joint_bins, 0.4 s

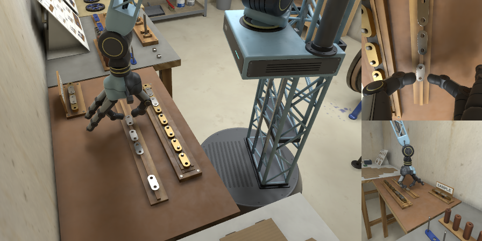R joints -42 38 -20 124 34 22 -21, 542 224 37, 1 0 -100, 96 26 2, 24, tips 0 -25 158, 30 124 157, 0 23 160, -30 124 157. Torso joints 537. Camera 404 949 672, -4 -74 -67, -100 6 -1

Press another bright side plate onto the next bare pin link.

132 134 133 127 130 123 125 41 128 128 128 128 128 128 128 128 128 128 128 128 128
